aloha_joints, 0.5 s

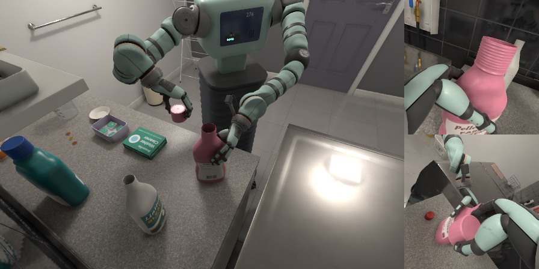R joints 28 62 4 102 128 -114 8, 429 -352 279, 0 0 -100, 55 83 0, 42, tips 13 11 105, 18 67 105, 3 65 105. L joints 69 -2 -69 52 43 -20 103, 510 -276 168, -12 -86 -50, -99 14 0, 81, tips 13 10 103, 18 -89 104, 3 -89 105. Torso joints 396. Camera 892 -381 644, -68 14 -72, 26 96 -6
[1.212, -0.040, -1.201, 0.903, 0.758, -0.357, 1.804, 1.00, 0.013, 0.010, 0.103, 0.018, -0.089, 0.104, 0.003, -0.089, 0.105, 0.487, 1.076, 0.071, 1.786, 2.238, -1.987, 0.142, 0.52, 0.013, 0.011, 0.105, 0.018, 0.067, 0.105, 0.003, 0.065, 0.105, 0.396]

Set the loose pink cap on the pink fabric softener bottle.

[1.212, -0.038, -1.202, 0.904, 0.760, -0.356, 1.803, 1.00, 0.013, 0.010, 0.103, 0.018, -0.089, 0.104, 0.003, -0.089, 0.105, 0.833, 1.046, -0.168, 1.496, 2.539, -2.224, -0.060, 0.34, 0.014, 0.029, 0.102, 0.018, 0.055, 0.103, 0.003, 0.057, 0.103, 0.396]
